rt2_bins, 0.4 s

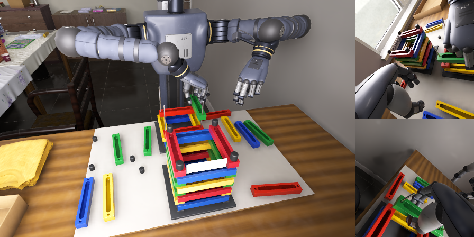R 424 2 148, 2 0 -100, -1 100 0, 23, tips 15 28 124, 23 66 125, 6 66 125, -10 42 56, -22 42 51. L 530 136 207, 0 0 -100, -69 72 0, 36, tips 15 -21 124, 24 -72 126, 6 -72 125, -10 -40 66, -22 -39 60. Base. Camera 1057 -193 564, -78 15 -61, 20 98 0

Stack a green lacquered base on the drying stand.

0 128 128 99 128 128 128 234 128 128 128 128 128 128 128 128 128 128 128 128 128 128 128 128 128 128 128 128 128 159 128 128 128 128 128 128 128 128 128 128 128 128 128 128 128 128 128 128
